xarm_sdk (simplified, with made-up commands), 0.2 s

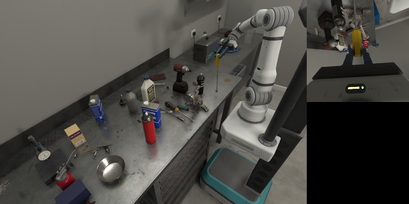R 380 -117 315, 19 80 -57, -95 30 12, 28. Base. Camera -59 950 853, 56 -53 -64, -74 -67 -10
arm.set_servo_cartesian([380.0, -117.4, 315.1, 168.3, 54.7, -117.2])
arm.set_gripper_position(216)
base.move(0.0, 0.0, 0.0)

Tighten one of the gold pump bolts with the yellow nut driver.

arm.set_servo_cartesian([365.2, -102.8, 305.7, 178.5, 56.7, -102.8])
arm.set_gripper_position(0)
